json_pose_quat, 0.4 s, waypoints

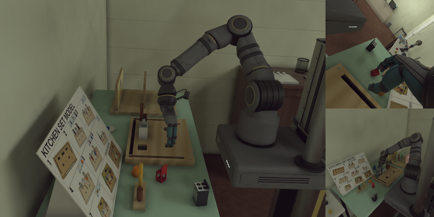R 362 20 98, 1 0 -100, -8 100 0, 47, tips 12 10 105, 18 69 105, 3 70 105. Base. Camera 449 933 621, -6 -91 -41, -100 3 6
{"arm": {"position": [0.362, 0.020, 0.098], "rotation": [0.005, -0.038, 0.999, 0.000], "gripper": 0.047, "thumb": [0.012, 0.010, 0.105], "index": [0.018, 0.069, 0.105], "middle": [0.003, 0.070, 0.105]}, "base": [0.000, 0.000, 0.000]}

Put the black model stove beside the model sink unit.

{"arm": {"position": [0.335, 0.073, 0.098], "rotation": [0.000, -0.285, 0.959, 0.001], "gripper": 0.048, "thumb": [0.012, 0.009, 0.105]}}
